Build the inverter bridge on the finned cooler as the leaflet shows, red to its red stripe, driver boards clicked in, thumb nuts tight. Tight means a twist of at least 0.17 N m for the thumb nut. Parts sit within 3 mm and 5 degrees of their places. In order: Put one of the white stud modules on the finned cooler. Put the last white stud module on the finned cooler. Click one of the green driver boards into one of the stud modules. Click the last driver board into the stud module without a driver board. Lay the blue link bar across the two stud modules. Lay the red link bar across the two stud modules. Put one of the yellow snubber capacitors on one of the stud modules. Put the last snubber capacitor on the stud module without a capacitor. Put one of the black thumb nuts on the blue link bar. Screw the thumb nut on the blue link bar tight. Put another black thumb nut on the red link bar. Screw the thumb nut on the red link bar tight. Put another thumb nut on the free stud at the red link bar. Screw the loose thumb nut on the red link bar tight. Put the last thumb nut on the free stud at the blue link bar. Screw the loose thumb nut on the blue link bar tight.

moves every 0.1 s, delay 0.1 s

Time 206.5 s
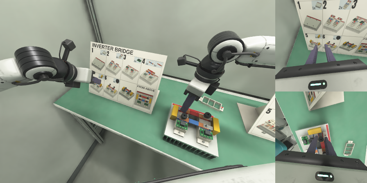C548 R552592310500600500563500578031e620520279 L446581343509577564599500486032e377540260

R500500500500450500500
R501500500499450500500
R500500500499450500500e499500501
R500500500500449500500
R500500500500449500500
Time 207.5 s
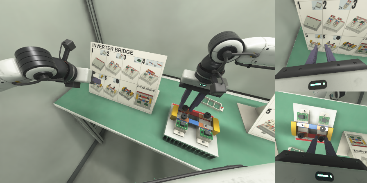C548 R552592310500600500405500530031e621522279 L446581343509577564599500486032e378540260

R500500500500453500482
R500500500500470500500
R500500500500489500500
hold
hold
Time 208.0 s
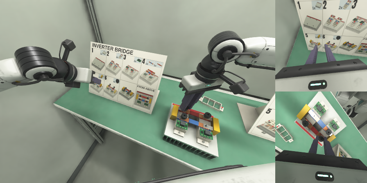C548 R552592310500600500403500475022e621523279 L446581343509577564599500486032e377540260

R500500500500500500500
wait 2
R500500500500521500500
R500500500500543500500e499496500
R500500500500550500500
R500500500500551500500
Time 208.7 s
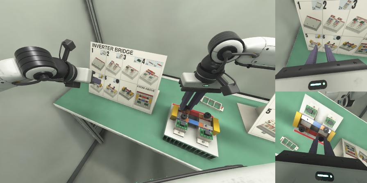C548 R552592310500600500401500516022e621523279 L446581343509577564599500486032e377540260

R500500500500551500500
R500500500500551500500e500496499
R500500500500551500500
R500500500500550500500
R500500500500550500500
